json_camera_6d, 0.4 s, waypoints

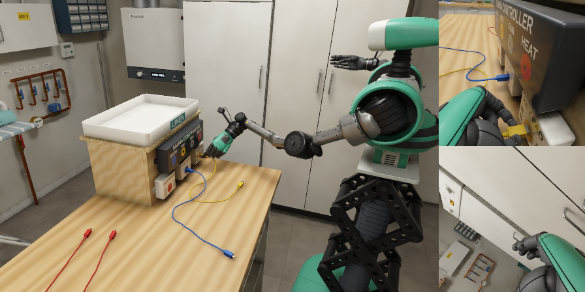R 614 -451 1583, -100 1 -2, -3 -41 91, 96, tips 15 -12 123, 21 106 124, 4 106 125, -13 107 122, -28 104 102. L -62 38 1343, -63 61 48, 30 -38 88, 1, tips 13 -37 123, 15 -62 125, 7 -45 63, -11 -43 56, -22 -42 51. Base. Camera 1540, 1 -90 -43
{"right": {"position": [0.614, -0.451, 1.583], "rotation": [-0.002, -0.912, -0.410, -0.027, -0.410, 0.912], "gripper": 0.096, "thumb": [0.015, -0.012, 0.123], "index": [0.021, 0.106, 0.124], "middle": [0.004, 0.106, 0.125], "ring": [-0.013, 0.107, 0.122], "little": [-0.028, 0.104, 0.102]}, "left": {"position": [-0.062, 0.038, 1.343], "rotation": [-0.718, -0.693, -0.058, 0.298, -0.382, 0.875], "gripper": 0.001, "thumb": [0.013, -0.037, 0.123], "index": [0.015, -0.062, 0.125], "middle": [0.007, -0.045, 0.063], "ring": [-0.011, -0.043, 0.056], "little": [-0.022, -0.042, 0.051]}, "base": [0.000, 0.000, 0.000]}

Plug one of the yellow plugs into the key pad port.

{"right": {"position": [0.611, -0.451, 1.585], "rotation": [-0.004, -0.913, -0.409, -0.027, -0.409, 0.912], "gripper": 0.096, "thumb": [0.015, -0.012, 0.123], "index": [0.021, 0.106, 0.124], "middle": [0.004, 0.106, 0.125], "ring": [-0.013, 0.107, 0.122], "little": [-0.028, 0.104, 0.102]}, "left": {"position": [-0.069, 0.037, 1.348], "rotation": [-0.714, -0.697, -0.057, 0.305, -0.383, 0.872], "gripper": 0.000, "thumb": [0.021, -0.058, 0.114], "index": [0.020, -0.036, 0.114], "middle": [0.007, -0.045, 0.063], "ring": [-0.011, -0.043, 0.055], "little": [-0.021, -0.042, 0.051]}, "base": [0.000, 0.000, 0.000]}
